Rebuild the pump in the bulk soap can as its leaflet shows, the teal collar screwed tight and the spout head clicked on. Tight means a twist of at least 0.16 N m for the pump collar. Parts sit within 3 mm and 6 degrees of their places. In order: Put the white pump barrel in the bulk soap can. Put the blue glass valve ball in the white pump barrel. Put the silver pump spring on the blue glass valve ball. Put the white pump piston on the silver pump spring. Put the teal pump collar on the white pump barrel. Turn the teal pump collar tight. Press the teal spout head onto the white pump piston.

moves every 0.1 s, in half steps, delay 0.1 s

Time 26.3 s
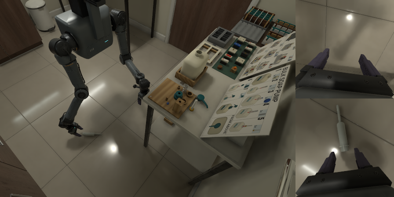C555 R365863399539592501503500400059e391744430 L508793450500600500563500578094e464745529

R502520501
R504530501
R507538501499500502500
R506534499
R504526501
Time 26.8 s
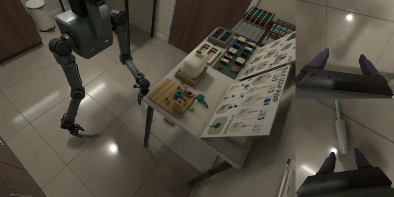C555 R366870399538592501503500400059e385744429 L508793450500600500563500578094e464745529

R504516501
R503510500
hold
hold
hold
R500500500500500500465
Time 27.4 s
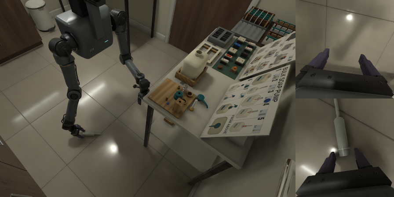C555 R367874399538592501503500400059e379744427 L508793450500600500563500578094e464745529

hold
hold
hold
hold
hold
hold
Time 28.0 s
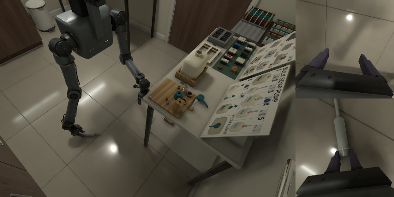C555 R367874399538592501503500400029e379744427 L508793450500600500563500578094e464745529

hold
R500500500500500500493
R500500500500500500504
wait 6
R497492500
R493480502
R485466506503494500500
R473454512506486499500
R458450518510478497500
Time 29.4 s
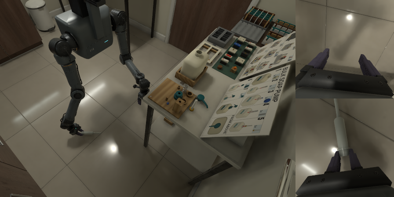C555 R364868400538592503506501400029e384744429 L508793450500600500563500578094e464745529

R444448522511470499500
R432442518510466500500
R431438507510466503500
R433432491509466507500
R440428476507466511500
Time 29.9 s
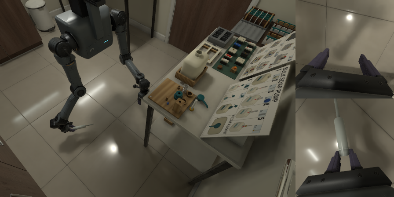C555 R348852403532592522534510407029e382746437 L507793450500600500563500578094e464745529

R451430462503468512500
R462434452500468516500
R474438449498468519500
R487444449495470519500
R500450449492470519500
